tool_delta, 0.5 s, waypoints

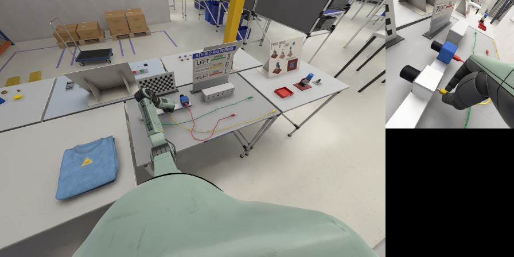R -182 677 654, -10 98 18, 92 2 40, 0, tips 20 45 149, 21 71 152, 8 55 75, -14 52 67. Base. Head -20 54. Camera 748, 0 81 59, 100 0 0

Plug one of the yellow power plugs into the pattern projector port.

R503500501500500500500t502517494i503482494m500500501r500499501
